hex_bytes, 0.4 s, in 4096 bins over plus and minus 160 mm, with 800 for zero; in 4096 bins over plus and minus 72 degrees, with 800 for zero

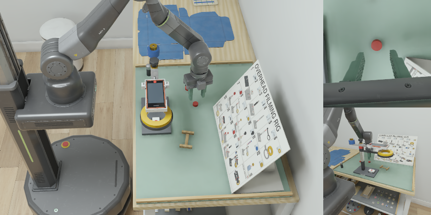R 140 1213 1134, 0 100 -1, 95 0 30, 44. Base. Camera 1285, -1 75 66, 100 1 0

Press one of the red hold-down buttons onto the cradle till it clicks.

8217F39767F38047F298B800800800
